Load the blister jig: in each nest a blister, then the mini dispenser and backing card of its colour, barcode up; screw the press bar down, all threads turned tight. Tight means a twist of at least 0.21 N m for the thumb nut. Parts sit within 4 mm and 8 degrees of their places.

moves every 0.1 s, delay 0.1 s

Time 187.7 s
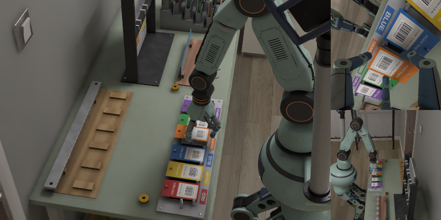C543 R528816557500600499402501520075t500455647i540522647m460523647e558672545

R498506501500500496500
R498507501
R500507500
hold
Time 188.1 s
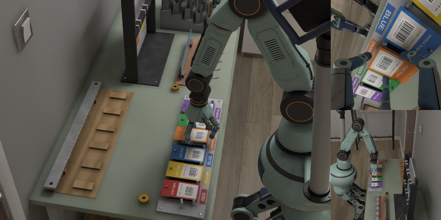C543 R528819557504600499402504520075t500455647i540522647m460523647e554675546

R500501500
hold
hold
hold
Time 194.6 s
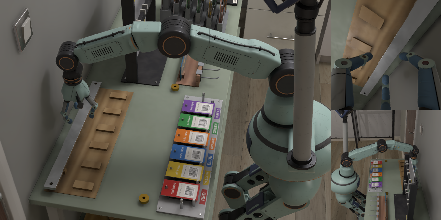C543 R421810574502600500402502520070t500457647i537521647m463521647e506724570

R491518499
R497511500
hold
hold
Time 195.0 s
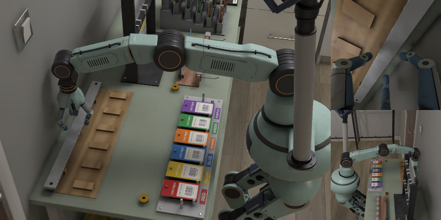C543 R418817574501600500402501520070t500457647i537521647m463521647e502737569

R500500500
hold
hold
hold
R499506500
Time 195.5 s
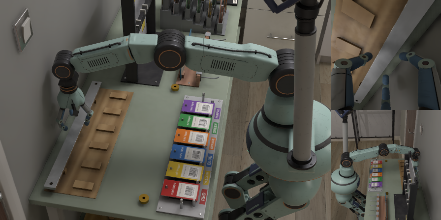C543 R418817574501600500402501520070t500457647i537521647m463521647e503736569

R499512500
R500514500
R500511500
hold
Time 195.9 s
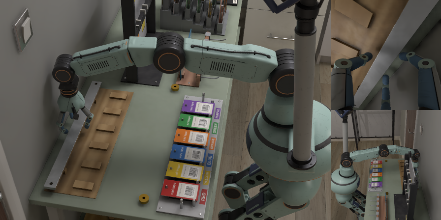C543 R418822574501600500402501520070t500457647i537521647m463521647e502739569

R500502500
hold
hold
Rt500510500
Rt500514504
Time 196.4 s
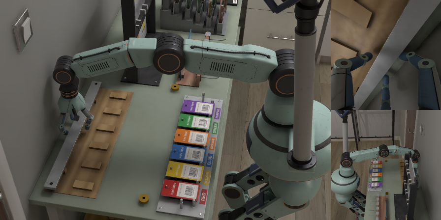C543 R418823574501600500402501520070t500457647i537521647m463521647e502740569

Rt500515503
Rt500517500
Rt500521497
Rt500523495
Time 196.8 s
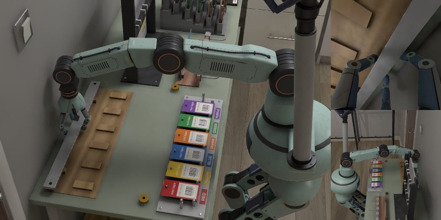C543 R418823574501600500402501520062t500471650i537523647m463523647e502740569

Rt500525492
Rt500526490
Rt500523491i499491500m501491500
Rt500520492i499489500m501488500
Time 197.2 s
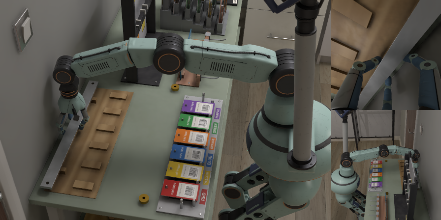C543 R418823574501600500402501520061t500481650i538531647m462531646e502740569

hold
hold
R500494500
R501486500
R508474498
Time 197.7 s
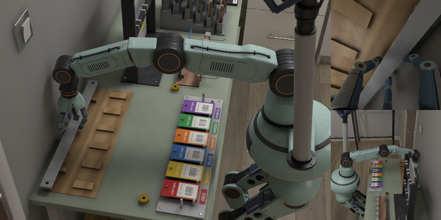C543 R418822574501600500402501520061t500481650i537531647m462531647e502739569

R518466496
R533470493
R546482491
R554491489
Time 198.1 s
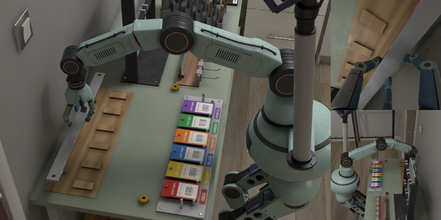C543 R428811571500600500402500520061t500481651i537531647m462531647e507720569

R556496489
R556498489
R557499489
R555499489
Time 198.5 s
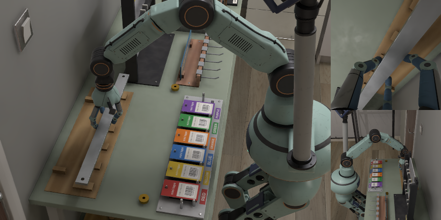C543 R452809567500600500402500520061t500481651i537531647m462530647e521697567

R556499489
R555498489
R555498489
R554498489
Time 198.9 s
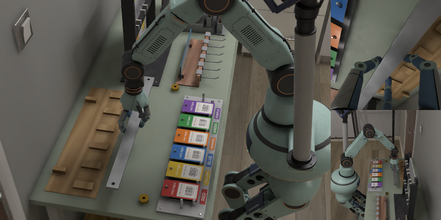C543 R478809561500600500402500520061t500481651i537531647m462530647e537681565

R555499489
R555499490
R555498489
R555498489
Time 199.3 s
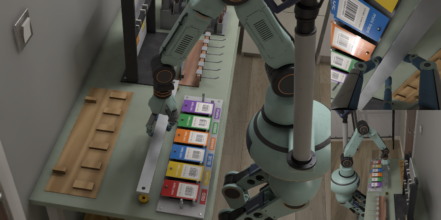C543 R502809557500600500402500520061t500481651i537531647m462530647e549673563

R552499490
R544502491
R533503493
R519505496
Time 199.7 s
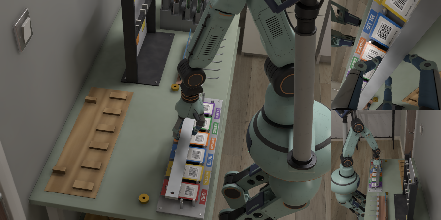C543 R521810553500600500402500520061t500481651i537531647m462530647e558668563

R508505499
R502503500
hold
hold
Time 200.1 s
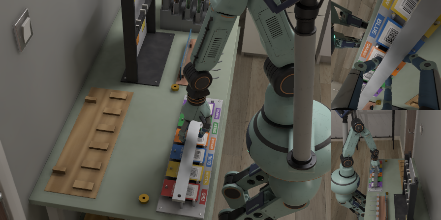C543 R524812553501600500402501520061t500481651i537531647m462530647e557669562

hold
hold
R502501499499500500500
R505503498498499501500
hold
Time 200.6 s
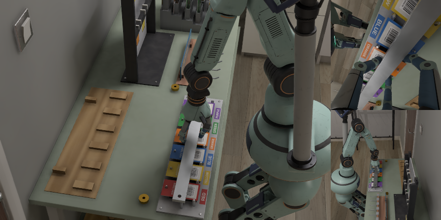C543 R524812552501600499402501520061t500481651i537531647m462530647e557669562

hold
hold
hold
hold
R501501500
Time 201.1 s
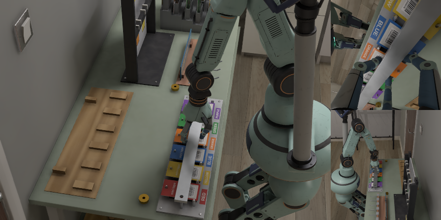C543 R525813552500600499402500519061t500481651i537531647m462530647e556669562

R502503500
R501504500500501499500
R500504500
R500505500
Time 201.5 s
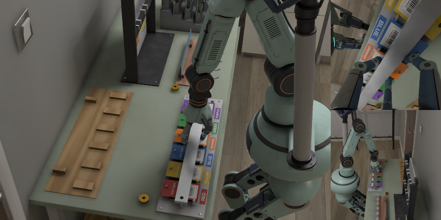C543 R525815552501600499402501520061t500481651i537531647m462530647e555670562

R500507500
R501508500
R500506500
R501504500
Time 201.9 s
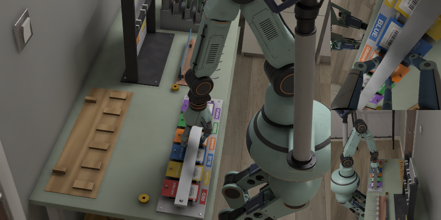C543 R525818552501600499402501520061t500481651i537531647m462530647e550672561

R501502500
R501502499499500501500
hold
hold
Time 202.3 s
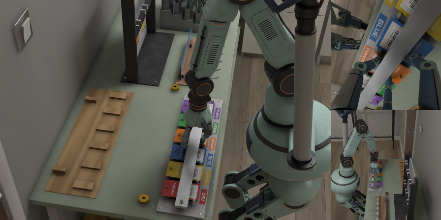C543 R525819552501600499402501520061t500482650i538531647m462531647e549673561

R500503500500500500500t500514494i499491500m503494500
Rt500505498i500497500m500497500
Rt500499500i501500500m499500500
R500502500t500496500i503501500m497500500
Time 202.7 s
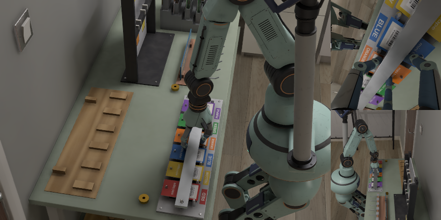C543 R525819552502600499402502520063t500482650i538532647m462532647e549673561

Rt500494500i505501500m495501500
Rt500474497i517505500m484505500
Rt500469496i520503499m482505499
R501501500t500468494i512499499m487499500
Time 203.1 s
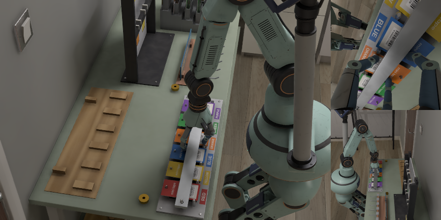C543 R525819552501600499402501520095t500460647i552536647m449537647e549673561

R500500500t500490498i500495499m496495500
R497500501t500503501i494494500m504493500
R494500501t500508502i493494500m507495500
R493500501m505496500
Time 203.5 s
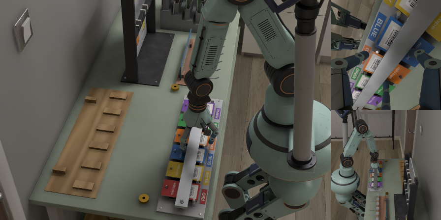C543 R525819552501600499402501520099t500451646i552531647m446531647e549673561

R493498501i496497500m505497500
R496493501t500501500i495497500m506496500
R499489501i493496500m507496500
R500487500i492495500m508495500
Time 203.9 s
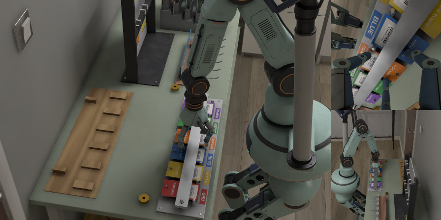C543 R522817553501600499402501520086t500454646i546527647m453527646e549673561

R500487500m506496500
R500491500
Rm502499500
hold
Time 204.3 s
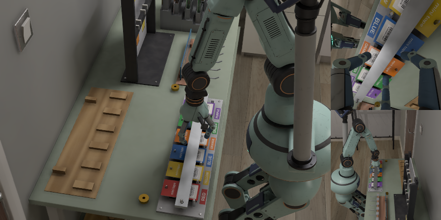C543 R522813553501600499402501520076t500454646i540523647m460523647e555670562

hold
R499496504t500512500i490494500m510494500
R498492510
R496492524501498496500t500501500i498499500m502499500
R493496539503495492500t500509498i487493497m513493497
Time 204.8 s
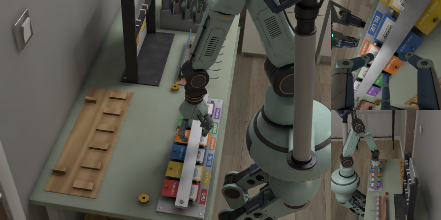C543 R522811555501600499402501520060t500463646i533519647m467519647e557669563

R490499548504491487500t500503500i496498500m503498500
R489500553505489483500t500513497i484491495m515491495
R489500556505488480500t500499501i501500501m499500501
R489501556505488480500i504502501m496502501
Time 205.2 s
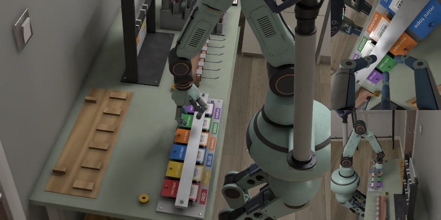C543 R519810574518598504402518508043t500469645i525514645m475514645e550672569

R489501555504489480500
R489501556503489479500
R489502556502489479500
R489502555502489479500
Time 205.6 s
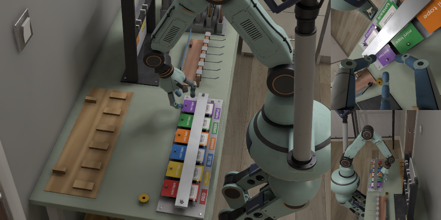C543 R515810598545588513412546494049t500467647i528516646m472516646e535683577

R490504555501489479500
R490507553501490479500
R492515544501493484500
R494521532500496490500
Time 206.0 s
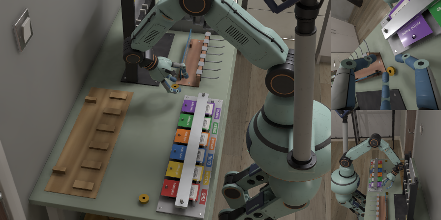C543 R511811622567571521432571481050t500467647i528516646m471516646e522700588

R497519517
R499514506501498499500
hold
R500503499
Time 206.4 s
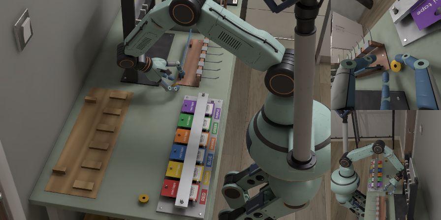C543 R510818631573564524439577479050t500467647i528516646m471516646e516712593

hold
hold
hold
R500506500500501500500
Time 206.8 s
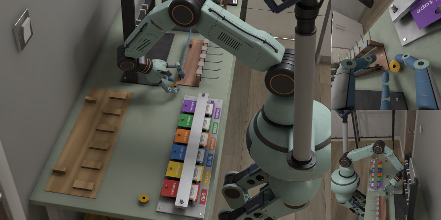C543 R510819630573564524439577479050t500467647i528516646m471516646e516712593

R499511500
R499513500
R500511500
R500506500
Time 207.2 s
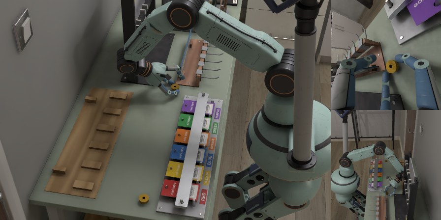C543 R510823630573564524439577479050t500467647i528516646m471516646e515715594

hold
hold
Rt500505500i496498500m505498500
Rm508496500
Rt500505500m504498500
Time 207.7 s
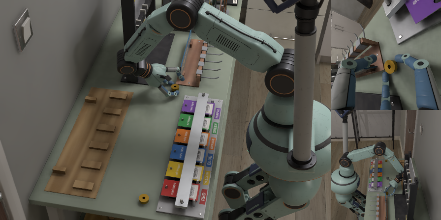C543 R510824630573564524439577479043t500471647i526515646m475515646e514716594

Rt500505500i496498500m504498500
Rt500505500i496498500m503498500
Rt500503500
Rt500502499i497498499m503498499
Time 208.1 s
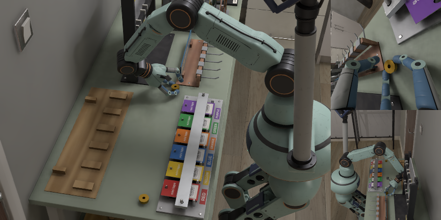C543 R510824630573564524439577479036t500476647i523513647m477513647e514716594

Rt500502499i495498498m505498498
R500499500t500504499i493497498m507497498
R500494500
R501486500
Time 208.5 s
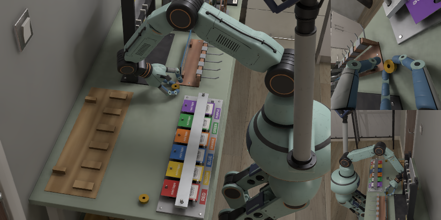C543 R510824630573564524439577479032t500479645i523512646m478511646e514716594

R504473498t500497501i498500500m501501500
R509464495m502501500
R521465487i497500500
R533471480i496500500
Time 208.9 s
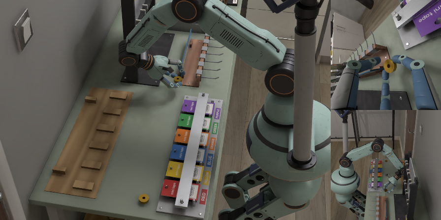C543 R514810628573565524439576479034t500477646i523512647m477512647e521703591

R542482474500500499500m504500499
R544494472i495499499
R539501475m504499499
R532504480i495498498m505499499
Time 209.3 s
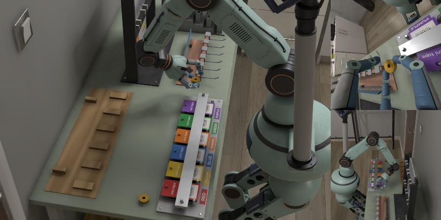C543 R532806617573564525439577479034t500477646i523513648m478513647e529691585

R519506488i494498498
R508507495m505498498
R502505499m506498498
Ri494498497
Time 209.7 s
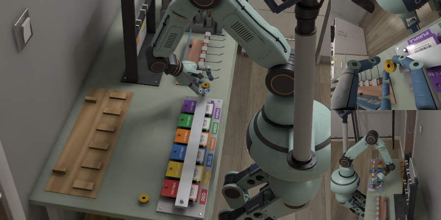C543 R537808614573564524440577479034t500477646i522512647m478513647e529690584

hold
Ri493498497m507498498
hold
hold
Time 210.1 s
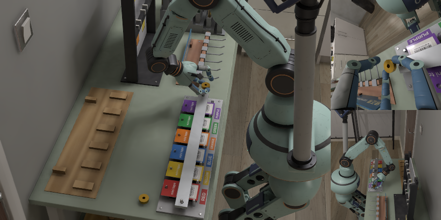C543 R537808614573564524440577479033t500477646i522512647m478512647e529691584

R498501496i493499498m508498497
R496501492
R495502490i492499498
R496503491501500500500m508498497
R498504494m509498497
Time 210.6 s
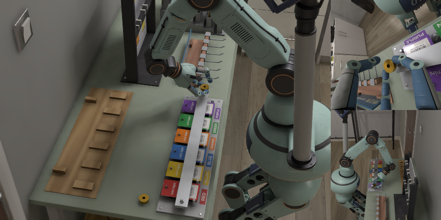C543 R536809611573564524440577479033t500477646i522512647m478512647e528691583

R499504498
R500504500i491499497
R500504500
R500504500i490498497
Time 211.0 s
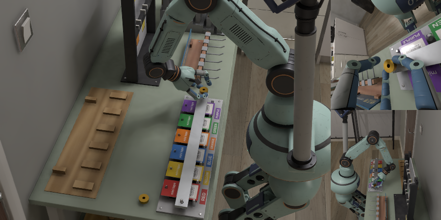C543 R535811610573564525440577480033t500477646i522512647m478512647e527693582

R500504500m509498497
Rm510499497
hold
R500500500
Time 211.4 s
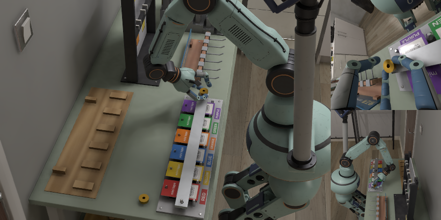C543 R535812610573564525440577480032t500477646i521512647m478511647e526694582

Ri490498497m511500497
Rt500493500i495502497m506503497
Rt500491500i498503497m503505497
Rt500493500i499504497m502505497
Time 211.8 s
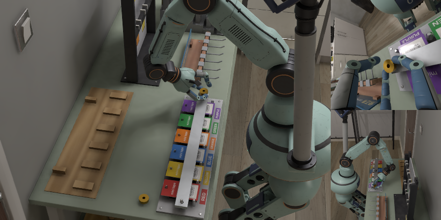C543 R535812610573564525440577480034t500475646i522512647m478512647e526694582

Ri500503498m501503498
R500499500i502502500m500502500
R500495500i504501501m499501500
R500491500i505500502m499500501
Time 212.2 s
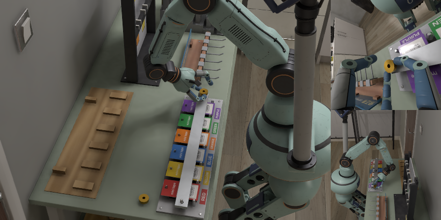C543 R535812610573564525440577480043t500468646i522516644m477517645e526694582

R500488500i504499502m497499501
R500487500m496498501
R500491500
Rm498499501
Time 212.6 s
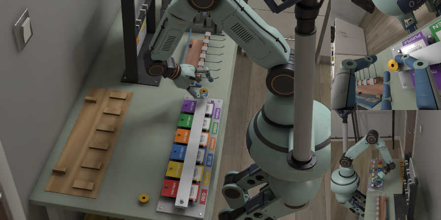C543 R535807610573564525439577480047t500468646i527516647m474516646e529690581

hold
hold
R500498500495496501500t500503499i495497499m504498499
R500496500489491503500t500514496i483490493m517490493
R500497501480483507500t500505499i493496498m507496498
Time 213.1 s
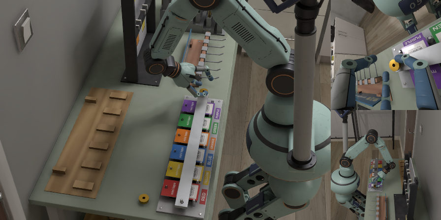C543 R535806610571566524440575473042t500470646i524514646m475515646e532687581

R501500501471474510500t500514495i483490492m517490492
R502501500469468512500t500494503i508505504m492505504
R502501501470465513500t500493503
R502501501473463513500i512507505m488507505
